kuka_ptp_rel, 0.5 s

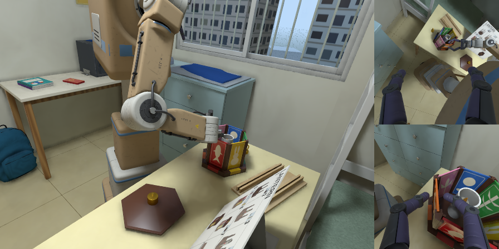R joints -29 26 6 103 -48 -1 93, 272 -222 143, 55 66 -52, 79 -62 5, 29, tips 0 -23 145, 0 22 146. L joints 107 36 -57 141 -80 24 -94, 263 101 521, 14 -47 -87, -55 -77 33, 126, tips 0 75 146, 0 -74 147. Torso joints 655. Base. Camera -223 -881 597, 44 77 -45, 88 -46 7

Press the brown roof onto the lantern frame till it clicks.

R: PTP_REL {A1 -1.86, A2 1.02, A3 2.12, A4 6.41, A5 -1.09, A6 -2.09, A7 4.67}
R: GRIP(29.5)
